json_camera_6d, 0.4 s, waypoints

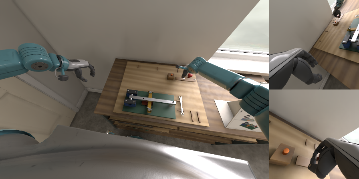R 377 -109 700, 0 53 85, 53 -72 45, 0, tips 18 36 106, 19 56 108, 6 45 63. L -257 -70 504, 0 53 85, -49 74 -46, 33, tips 15 -23 124, 23 -70 126, 7 -71 126. Base. Camera 587, 0 -53 -85
{"right": {"position": [0.377, -0.109, 0.700], "rotation": [-0.849, -0.449, 0.279, 0.528, -0.720, 0.450], "gripper": 0.000, "thumb": [0.018, 0.036, 0.106], "index": [0.019, 0.056, 0.108], "middle": [0.006, 0.045, 0.063]}, "left": {"position": [-0.257, -0.070, 0.504], "rotation": [0.870, 0.417, -0.263, -0.492, 0.737, -0.463], "gripper": 0.033, "thumb": [0.015, -0.023, 0.124], "index": [0.023, -0.070, 0.126], "middle": [0.007, -0.071, 0.126]}, "base": [0.000, 0.000, 0.000]}

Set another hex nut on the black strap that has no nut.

{"right": {"position": [0.326, -0.115, 0.639], "rotation": [-0.889, -0.392, 0.238, 0.458, -0.750, 0.477], "gripper": 0.000, "thumb": [0.018, 0.041, 0.103], "index": [0.020, 0.050, 0.104], "middle": [0.006, 0.045, 0.063]}, "left": {"position": [-0.258, -0.070, 0.504], "rotation": [0.870, 0.417, -0.262, -0.492, 0.737, -0.463], "gripper": 0.033, "thumb": [0.015, -0.022, 0.124], "index": [0.023, -0.070, 0.126], "middle": [0.007, -0.071, 0.126]}, "base": [0.000, 0.000, 0.000]}
